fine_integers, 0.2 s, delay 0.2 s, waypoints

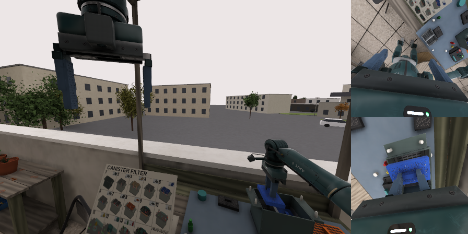R 452 -576 206, -1 1 -100, 83 -56 -1, 35. L 352 21 607, 0 0 -100, 0 -100 0, 110. Base. Camera 119 -27 608, 95 -29 -14, -29 -96 0
45186,-57595,20554,-27705,-14623,46,3498,35248,2070,60659,31406,1,28,11000,0,0,0

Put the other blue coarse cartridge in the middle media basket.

45631,-57596,20279,-27703,-14809,-56,2966,35178,2040,60673,31407,0,25,11000,-13,11,-1
